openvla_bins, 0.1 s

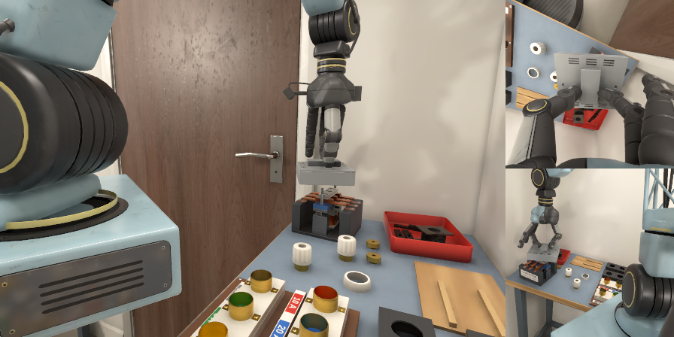R 168 -29 630, -1 99 17, 11 -17 98, 27, tips 0 -26 175, 30 99 175, 0 24 177, -30 94 177. Camera 264, 0 -99 -17

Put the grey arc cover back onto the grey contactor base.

133 129 134 128 155 133 21 128 128 128 128 128 128 128 128 128 128 128 128
